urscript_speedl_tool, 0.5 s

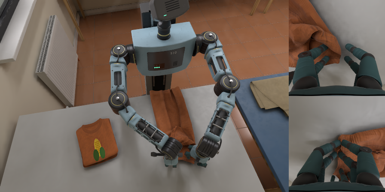R 73 928 190, 3 100 0, 3 0 100, 0, tips 19 2 130, 19 17 130, -19 10 132, -19 -6 132. L 203 930 201, -4 100 3, 83 5 -56, 40, tips 19 28 131, 19 -28 131, -19 -28 132, -19 28 131. Base. Camera 1753, -5 84 53, 100 6 0

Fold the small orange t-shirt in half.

speedl(in_tool([0.000, 0.000, 0.000, 0.00, 0.00, 0.00]), a=5) # right
rq_move(255) # right
set_thumb([0.000, 0.000, 0.000]) # right
set_index([0.000, 0.000, 0.000]) # right
set_middle([0.000, 0.000, 0.000]) # right
set_ring([0.000, 0.000, 0.000]) # right
speedl(in_tool([0.002, 0.000, 0.008, 0.00, 0.00, 0.00]), a=5) # left
rq_move(165) # left
set_thumb([0.000, 0.000, 0.000]) # left
set_index([0.000, 0.000, 0.000]) # left
set_middle([0.000, 0.000, 0.000]) # left
set_ring([0.000, 0.000, 0.000]) # left
set_base([0.000, 0.000, 0.000])
